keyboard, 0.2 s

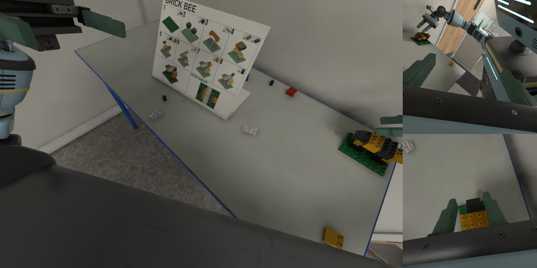R 507 336 240, -47 74 48, 72 0 70, 43. L -155 90 214, 91 7 -41, -37 -33 -87, 110. Base. Camera 450, 0 84 54, 100 0 0

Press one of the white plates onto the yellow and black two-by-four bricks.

R> r6
